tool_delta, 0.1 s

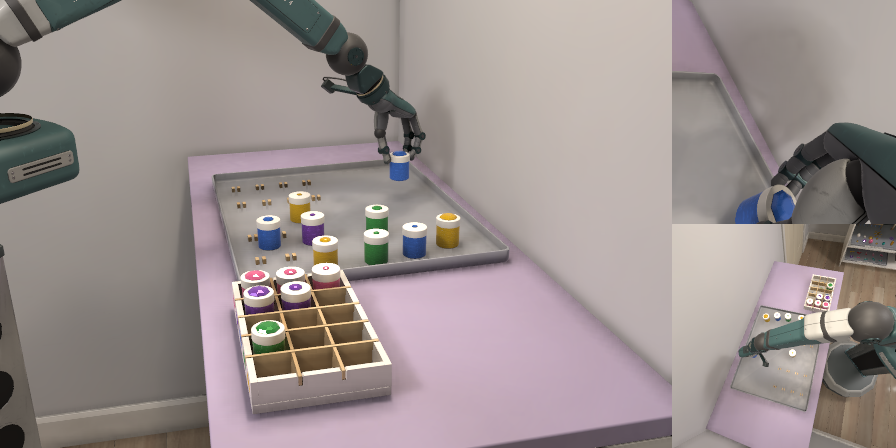R 115 410 1411, 6 99 -8, 84 -1 55, 33, tips 16 21 124, 21 68 125, 4 70 125. Base. Camera 504, -1 37 93, 100 2 0

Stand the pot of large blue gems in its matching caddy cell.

R469460489502500506485t501513497i500494499m500494498 B500500500
